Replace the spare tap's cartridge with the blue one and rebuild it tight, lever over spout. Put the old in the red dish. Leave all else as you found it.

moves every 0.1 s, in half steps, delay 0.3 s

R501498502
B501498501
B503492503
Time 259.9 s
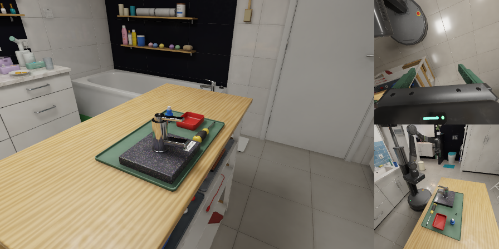C528 R472555205500600500433500426110e553458228

B506484505
B510476508
B513468510
B516461513
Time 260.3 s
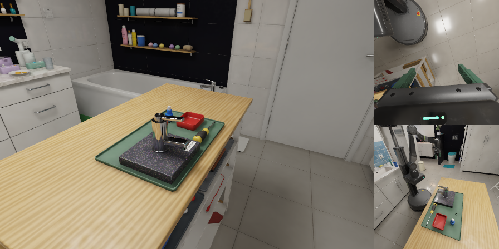C528 R473555207500600500434501425110e554458231

B518455515
B521450517
B523445518
B524441520
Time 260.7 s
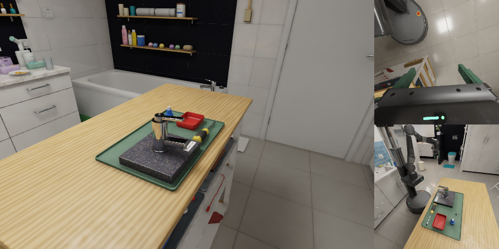C528 R480555219500600500436500423110e560458246

B525439521
R502500501 B527437522
B528435522
B527435522
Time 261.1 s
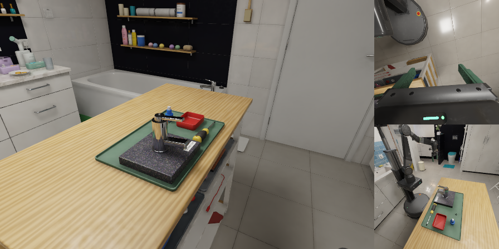C528 R489555236500600500440500420110e566458264

B526436521
B526438521
B525441520
B523445519
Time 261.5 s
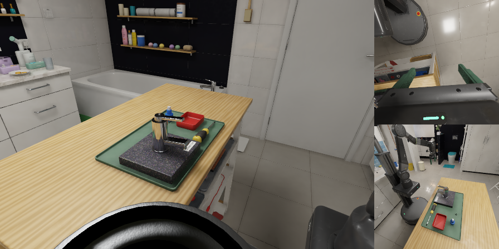C528 R498555258500600500446500416110e573458291

B521450517
B518455515
B516461513
B513468511
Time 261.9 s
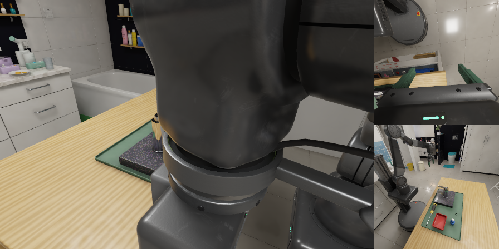C528 R505555279500600500451500413110e579458316

B510475508
B506483505
B503491503
hold
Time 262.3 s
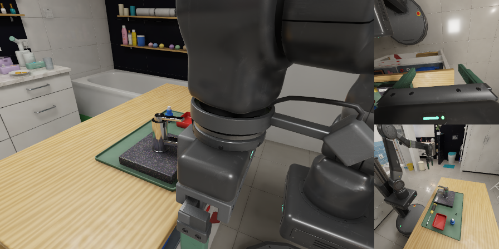C528 R509555292500600500454500411110e581458333

hold
hold
hold
hold
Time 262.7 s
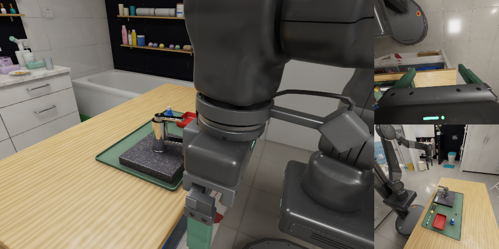C528 R510555294500600500455500411110e582458338

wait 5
R502498504
hold
hold
hold
R509498520500500500460
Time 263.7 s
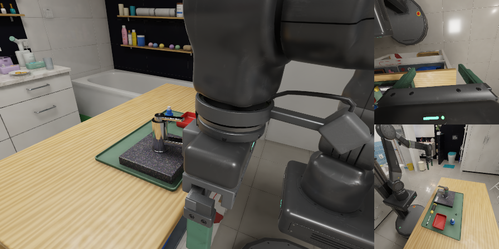C528 R510555294500600500455500411110e582458338

R517498544500500500460
R527498576499500502460
R536500601
R542498617
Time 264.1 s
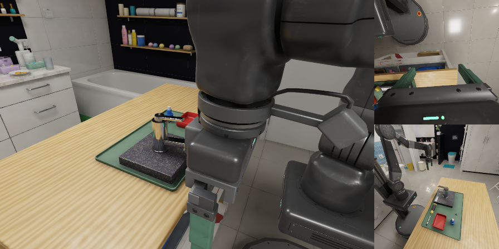C528 R511555297500600500455501411110e583458339

R544498620501500498460
R546500622501500498478
R546500622
R545500623
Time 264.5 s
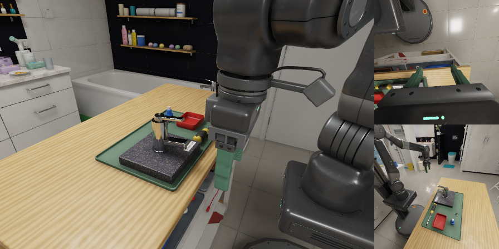C528 R519555319499600499455499411061e594455350

R545500623
R543500622
R543500622
R543500622
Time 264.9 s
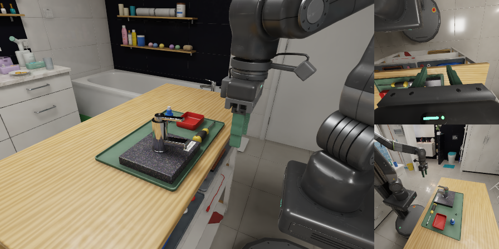C528 R530555348500600499455499411049e612455360

R543500622
R541500623503498499500
R535504624503492499500
R516518624503470499500
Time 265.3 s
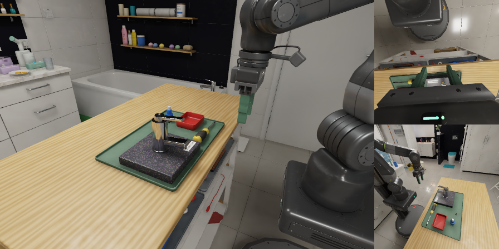C528 R539555371500600499455499411049e619455358

R492532621503444499500
R464550602503416499500
R437564581503396499500
R422570564503386499500
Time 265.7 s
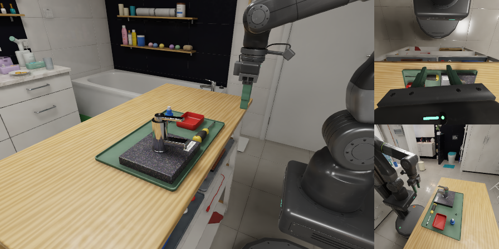C528 R544558397500600499469499405049e615455353

R419570553502384501500
R424564544502394501500
R434554536502410501500
R453538525502436501500
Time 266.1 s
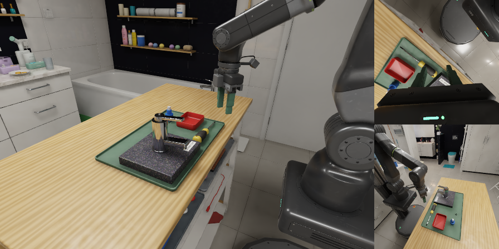C528 R531571413501600499544499410049e589455364

R471522515501460503500
R487510506501480503500
hold
hold
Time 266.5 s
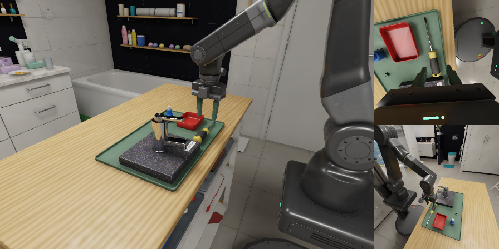C528 R519582420501600499586499449049e571461374

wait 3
R501498498
R502498497
hold
R501500498
hold
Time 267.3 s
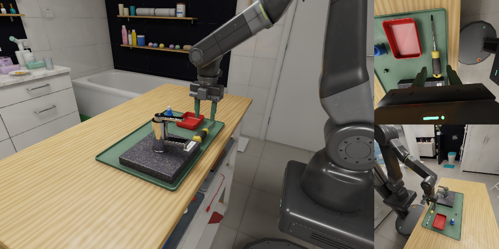C528 R518582421500600500589500454049e569461375

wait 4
R495510492
R492524483
R485544471
R481558467
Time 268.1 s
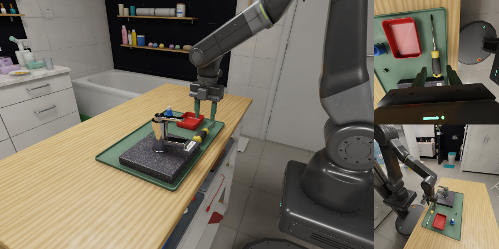C528 R518583420500600500589500454049e568462375

R484562473
R492556483
R497542493
R501528498
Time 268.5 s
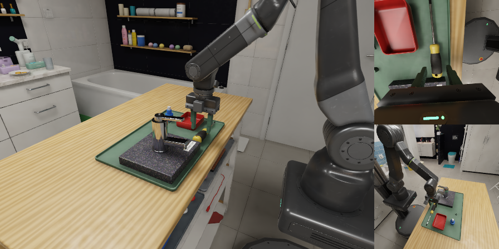C528 R514593415500600500589500454049e562464376

R503512499
hold
R501498498
R501498498500500500460
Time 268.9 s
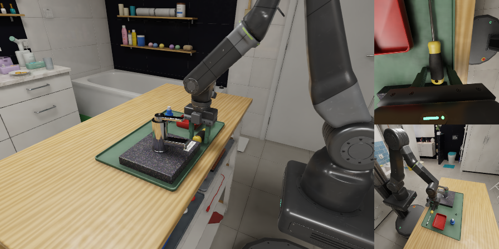C528 R513602414500600500589500454049e555468378

R501498498500500500460
R500498500500500500460
hold
R503500499500500500460
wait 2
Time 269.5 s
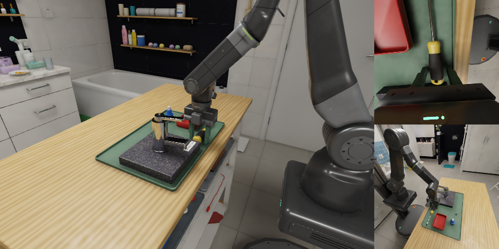C528 R513602413500600500589500454041e555468378

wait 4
R503482499500502500508
R502466501500506500500
R505464508499526502500
R508470514495550504500
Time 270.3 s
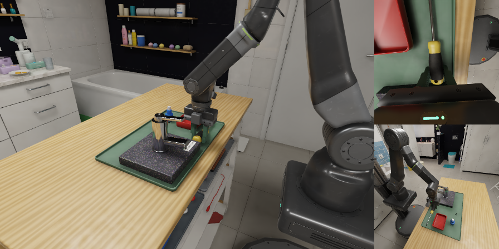C528 R513602413500600499589500454032e555468378

R509476523493578507500
R512482526492598509508
R511484531494608513500
R512484534496610514500
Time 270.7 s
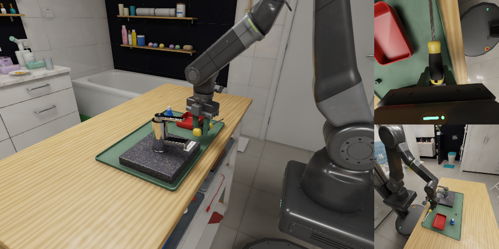C528 R514595416497600497573500432033e560465377

R514484535499612513500
R515484536501610513500
R514484535506604513500
R515484533508600510500
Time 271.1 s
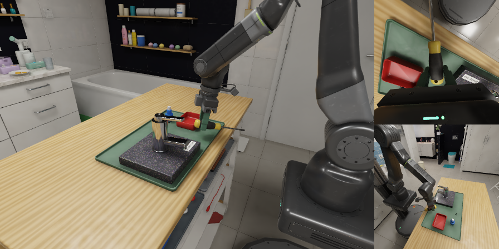C528 R517591423486599500501500400033e566463379

R515484533509596508500
R516486531509592508500
R517486530510590506500
R518486531511592505500
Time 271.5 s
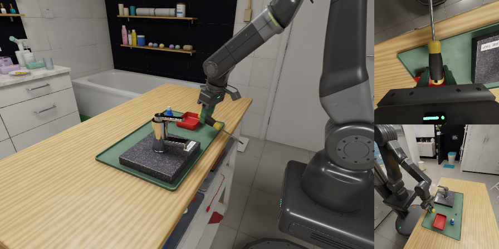C528 R520588431485597519425501434033e571461377

R521486530512594503500
R521486527513592501500
R519484522514588497500
R506478502520564494500
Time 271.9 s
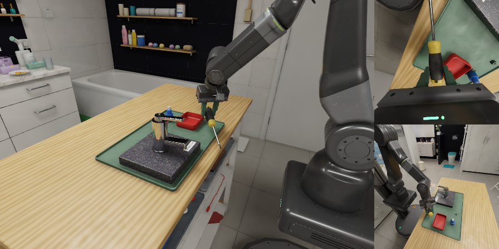C528 R523585437497595532401500488033e570461376

R492468476527536491500
R482454458515516495500
R479442451492506505500
R476438445476502511508
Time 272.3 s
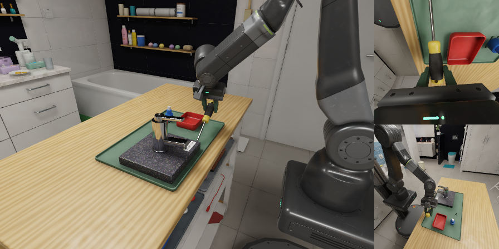C528 R525581440519589541409501541033e565463377

R471440437470500514500
R465450428468500517508
R461458423465500518500
R459472419465498518500
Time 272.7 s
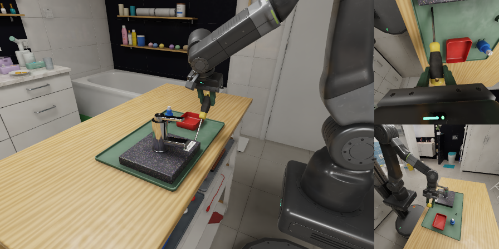C528 R520569429518592534411500546032e570460370

R459488419466498516500
R469502437473500513500
R479510458482500510500
R490508479
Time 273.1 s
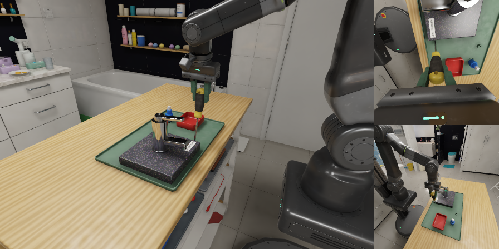C528 R512562412506599511411500545032e577458366

hold
hold
R500506500
R500506500499500502490
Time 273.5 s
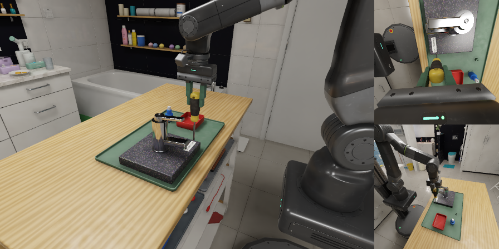C528 R508562405500600501411500545032e577458365

R500494500
R500476500
R498442499500502500500
R495412497500504500500
R484396492499506502500
R473392487500510500500
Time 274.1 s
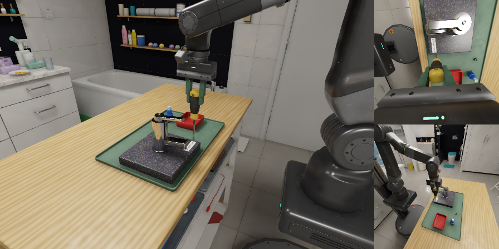C528 R508559405500600500411500545031e579457365

R465392485500514500500
R458396480500516500500
R446412473500518500500
R434434463500522500500
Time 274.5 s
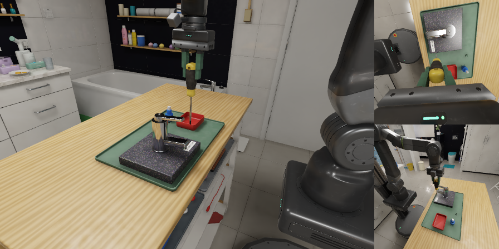C528 R503537403500600500414500551031e584456363

R430466458500522500500
R434494458499520502500
R451506469499516502500
R471506479500510500500
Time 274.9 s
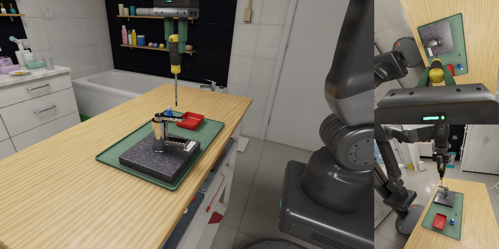C528 R490519396500600501422500563031e578457362

R488502490
R498498496499502502500
hold
R504498500
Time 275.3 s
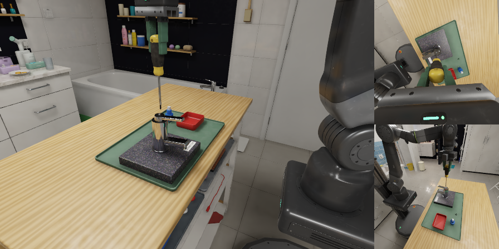C528 R481521390501600500429500570031e569460362

hold
hold
hold
R503498502
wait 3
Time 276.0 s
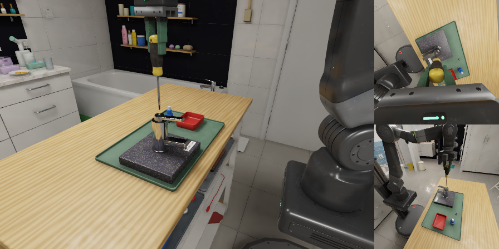C528 R480521390500600500429500571031e569460362

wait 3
R503510499
R504520498
R504522498
R503516499500492500500
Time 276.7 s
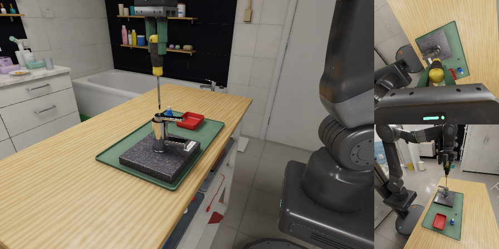C528 R481521390500600500429500571031e569460362

R503510499500452500500
R503508499501410498500
R503508499501388498500
R503506499499384497500
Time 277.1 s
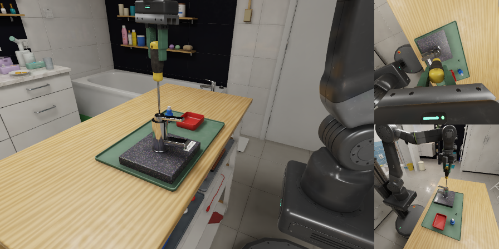C528 R481524390499600500420499560031e569460362

R503506499499384497500
R503506499501384498500
R503506499501384498500
R503506499501384498500
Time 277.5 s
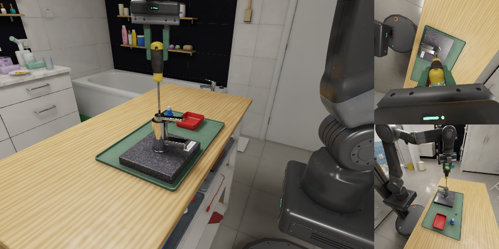C528 R481525390499600500400499491031e569460362

R502504501501382498500
R502504501501382498500
R502504501501384498500
R503504502501384498500
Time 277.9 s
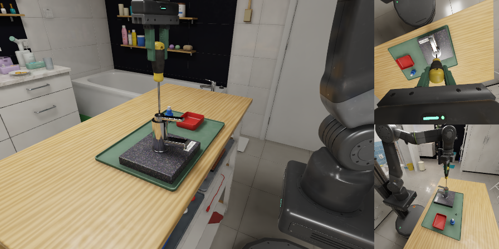C528 R481525390499600500451500413031e569460362

R503504502501384498500
R502504501501384498500
R502504501501384498500
R502504501501384498500
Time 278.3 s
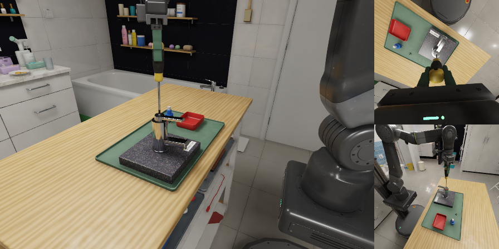C528 R481525390499600500535500406031e569460362

R504504500500384500500
R503504499500382500500
R502504501500382500500
R502504501501384498500
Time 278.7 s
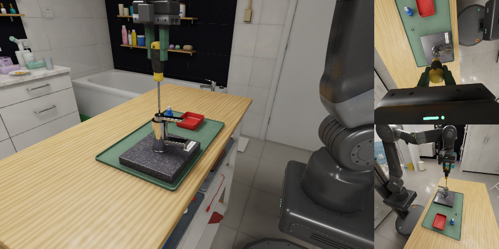C528 R481524390500600500589500455031e569460362

R502504501500384500500
R503504499500384500500
R503504499500384500500
R501504498501392498500
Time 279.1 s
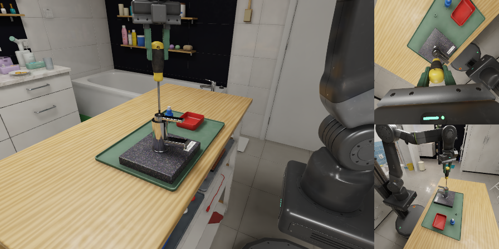C528 R481524390500600500592500539031e569460362

R500504500501432498500
R502504501498474499500
hold
R503504499
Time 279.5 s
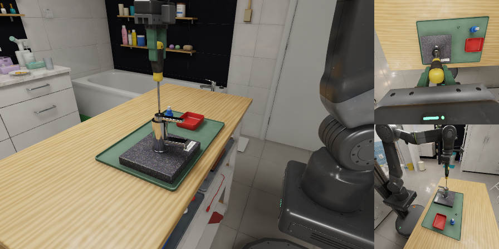C528 R481524390500600500534500594031e569460362

R501502498501500498500
R501494498
R503486499500508500500
R503486499500548500500
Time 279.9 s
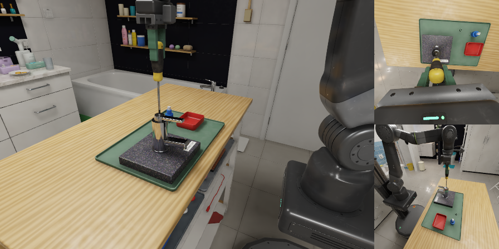C528 R481524390499600500532500595031e569460362

R503492499500594500500
R503496499500614500500
R503498499500618500500
R503498499500618500500
